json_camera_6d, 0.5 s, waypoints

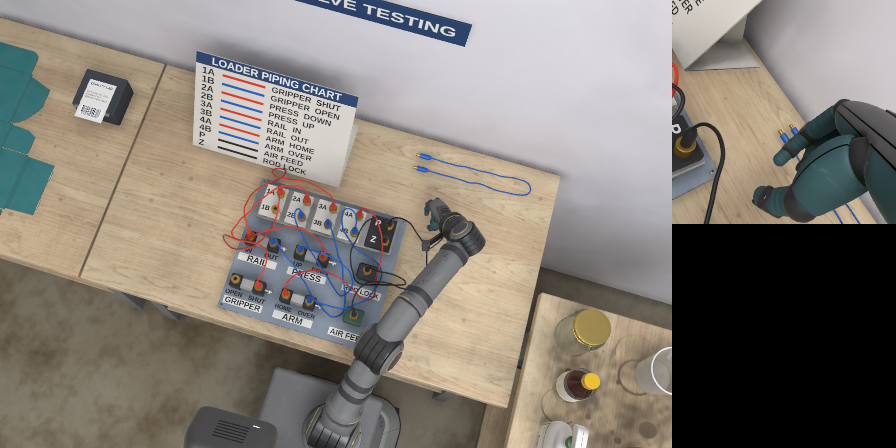R 228 -11 1891, -18 30 94, -14 -95 28, 13, tips 13 22 104, 13 57 105, 5 37 63. Base. Camera 1957, 2 -29 -96
{"arm": {"position": [0.228, -0.011, 1.891], "rotation": [-0.973, 0.084, -0.216, -0.143, -0.951, 0.275], "gripper": 0.013, "thumb": [0.013, 0.022, 0.104], "index": [0.013, 0.057, 0.105], "middle": [0.005, 0.037, 0.063]}, "base": [0.000, 0.000, 0.000]}

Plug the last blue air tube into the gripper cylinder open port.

{"arm": {"position": [0.228, -0.011, 1.892], "rotation": [-0.973, 0.084, -0.215, -0.143, -0.951, 0.275], "gripper": 0.013, "thumb": [0.013, 0.021, 0.104], "index": [0.012, 0.057, 0.105], "middle": [0.005, 0.037, 0.063]}, "base": [0.035, -0.106, 0.000]}
